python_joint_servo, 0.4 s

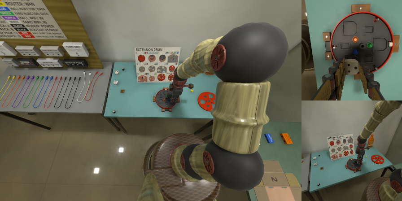R joints 1 -1 39 112 -1 29 -85, 442 -10 76, 0 -1 -100, 100 -9 0, 30. Torso joints 77. Base. Camera 38 186 860, 45 -4 -89, -8 -100 0
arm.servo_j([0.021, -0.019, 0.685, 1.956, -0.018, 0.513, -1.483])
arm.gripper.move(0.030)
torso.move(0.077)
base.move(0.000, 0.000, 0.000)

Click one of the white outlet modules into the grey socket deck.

arm.servo_j([0.029, 0.007, 0.705, 1.947, -0.002, 0.478, -1.505])
arm.gripper.move(0.018)
